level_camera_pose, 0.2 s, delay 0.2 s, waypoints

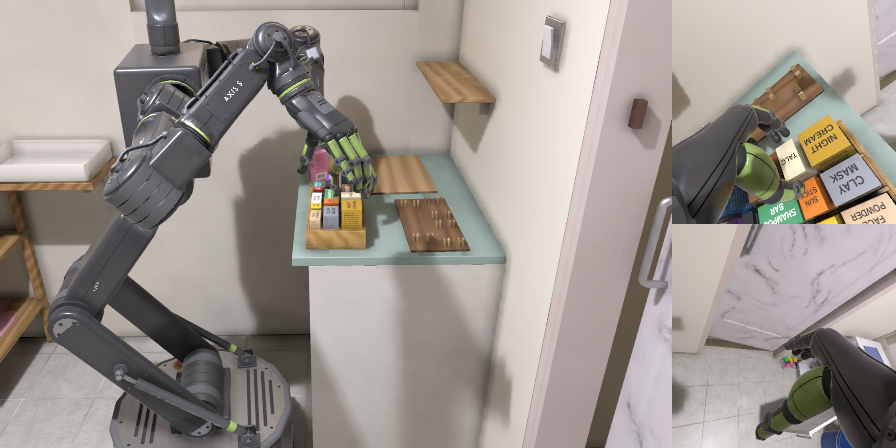R -5 365 904, 0 100 -1, 87 0 -49, 96, tips 15 -12 123, 21 106 124, 4 106 125, -13 107 122, -28 104 102. L 40 592 1350, -2 100 -2, -100 -2 2, 59, tips 14 -8 124, 23 -83 126, 6 -82 125, -10 -40 66, -22 -39 60. Base. Camera 708, 0 45 89, 100 0 0
R499591476500600499587500451096t500500500i500500500m500500500r500500500l500500500 L510648588498600498400498502059t500500500i500500500m500500500r500500500l500500500 B500500500

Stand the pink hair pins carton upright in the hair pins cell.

R499591476500600499588500452096 L510646588498600499400498502057t500498500i500499500m500499500l501501500
